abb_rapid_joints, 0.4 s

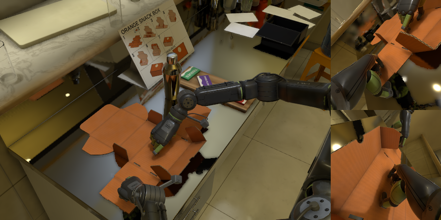R joints 65 18 -76 62 90 -50 -60, 582 -5 0, 25 1 -97, 3 100 2, 30, tips 14 16 107, 16 78 108, 6 44 74, -10 40 66, -22 39 60. L joints 55 56 -75 103 43 -43 39, 522 221 5, 9 -4 -99, -93 34 -10, 29, tips 16 -16 107, 16 -78 108, 6 -43 74, -10 -40 66, -21 -39 60. Torso joints 393. Base. Camera 115 620 911, 43 -60 -67, -82 -58 -1
T_ROB_R: MoveAbsJ [65.4,17.6,-76.1,62.2,89.7,-49.8,-60.0], vmax, fine, tool0;
T_ROB_R: g_MoveTo 29.8;
T_ROB_R: Set_thumb [14.1,16.0,107.0];
T_ROB_R: Set_index [15.9,78.0,107.6];
T_ROB_R: Set_middle [6.1,43.6,73.9];
T_ROB_R: Set_ring [-9.7,39.8,66.0];
T_ROB_R: Set_little [-21.6,39.3,59.7];
T_ROB_L: MoveAbsJ [55.2,56.2,-75.2,102.8,43.3,-43.1,38.6], vmax, fine, tool0;
T_ROB_L: g_MoveTo 29.2;
T_ROB_L: Set_thumb [15.5,-16.4,106.8];
T_ROB_L: Set_index [16.1,-78.0,107.6];
T_ROB_L: Set_middle [6.5,-43.3,73.7];
T_ROB_L: Set_ring [-9.7,-40.3,65.7];
T_ROB_L: Set_little [-21.5,-39.0,59.7];
Set_torso [392.6];
Set_base [0.0,0.0,0.0];

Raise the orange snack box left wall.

T_ROB_R: MoveAbsJ [63.5,16.7,-76.0,59.6,90.7,-49.0,-63.2], vmax, fine, tool0;
T_ROB_R: g_MoveTo 35.4;
T_ROB_R: Set_thumb [14.5,11.3,110.9];
T_ROB_R: Set_index [15.9,80.2,109.4];
T_ROB_R: Set_middle [6.1,44.3,74.6];
T_ROB_R: Set_ring [-9.8,39.7,65.9];
T_ROB_R: Set_little [-21.4,39.4,59.7];
T_ROB_L: MoveAbsJ [55.1,55.5,-75.4,101.4,43.6,-42.5,38.0], vmax, fine, tool0;
T_ROB_L: g_MoveTo 29.4;
T_ROB_L: Set_thumb [15.7,-16.6,107.5];
T_ROB_L: Set_index [15.9,-77.4,107.5];
T_ROB_L: Set_middle [6.5,-43.5,73.7];
T_ROB_L: Set_ring [-9.7,-40.3,65.8];
T_ROB_L: Set_little [-20.8,-39.1,59.1];
